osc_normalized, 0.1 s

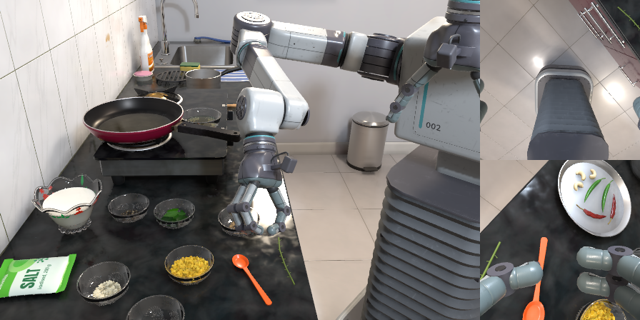R 660 -148 111, 45 47 -76, 89 -16 42, 26, tips 0 -22 130, 12 21 130, -12 21 130. L 500 52 330, 0 0 -100, 0 -100 0, 126, tips 0 75 145, 12 -74 147, -12 -74 147. Camera 1106 217 563, -64 -61 -46, -69 72 1

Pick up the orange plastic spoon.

[0.031, 0.018, -0.053, -0.114, 0.155, -0.064, 0.59, 0.000, 0.000, 0.000, 0.000, 0.000, 0.000, 0.000, 0.000, 0.000, -0.002, 0.000, 0.001, 0.000, 0.000, 0.000, -1.00, 0.000, 0.000, 0.000, 0.000, 0.000, 0.000, 0.000, 0.000, 0.000]
